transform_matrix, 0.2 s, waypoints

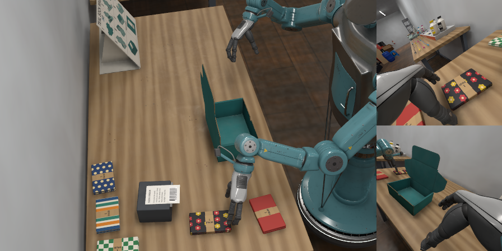R 461 -251 970, -11 41 -91, 97 26 0, 91, tips 15 -6 125, 21 100 126, 4 100 126. L 656 374 842, 27 -2 -96, -10 -99 0, 91, tips 15 6 124, 21 -100 126, 4 -100 125. Base. Camera 829 1246 2119, -5 -71 -71, -99 14 -7
right matrix: -0.234 0.966 -0.110 0.461 0.875 0.259 0.409 -0.251 0.424 -0.001 -0.906 0.970; gripper: 0.091; thumb: 0.015 -0.006 0.125; index: 0.021 0.100 0.126; middle: 0.004 0.100 0.126
left matrix: 0.957 -0.102 0.273 0.656 -0.099 -0.995 -0.024 0.374 0.274 -0.004 -0.962 0.842; gripper: 0.091; thumb: 0.015 0.006 0.124; index: 0.021 -0.100 0.126; middle: 0.004 -0.100 0.125
base: 0.000 0.000 0.000

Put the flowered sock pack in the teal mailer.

right matrix: -0.234 0.966 -0.111 0.460 0.875 0.259 0.409 -0.251 0.424 -0.002 -0.906 0.970; thumb: 0.016 -0.006 0.125; index: 0.021 0.101 0.126
left matrix: 0.957 -0.101 0.273 0.656 -0.098 -0.995 -0.024 0.374 0.274 -0.004 -0.962 0.842
base: 0.043 0.004 0.000
